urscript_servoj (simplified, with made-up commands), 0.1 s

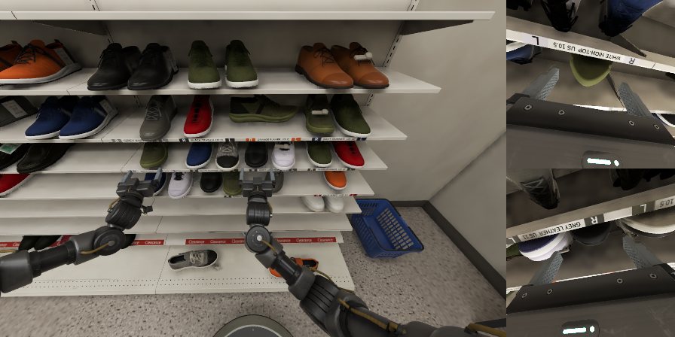R joints 21 -8 -48 89 51 -20 -7, 654 -17 889, 100 -1 0, 1 100 0, 110. L joints 39 59 -79 99 51 -32 56, 649 451 890, 99 14 0, -14 99 0, 108. Torso joints 672. Base. Head 0 42. Camera 134 0 1375, 74 0 -67, 0 -100 0
right: servoj([0.3702, -0.1351, -0.8333, 1.5516, 0.8862, -0.3558, -0.1262])
right: rq_move(0)
left: servoj([0.6799, 1.0267, -1.3707, 1.7205, 0.8985, -0.5542, 0.9711])
left: rq_move(5)
set_torso([0.672])
set_base([0.000, 0.000, 0.0000])
set_head([-0.0015, 0.7329])

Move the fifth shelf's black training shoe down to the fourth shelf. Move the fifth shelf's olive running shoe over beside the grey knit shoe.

right: servoj([0.4457, -0.1501, -0.7835, 1.4268, 0.8141, -0.3475, -0.0465])
left: servoj([0.7211, 0.9917, -1.3466, 1.6278, 0.8046, -0.5341, 1.0367])
set_base([0.000, 0.000, 0.0001])
set_head([-0.0001, 0.7326])
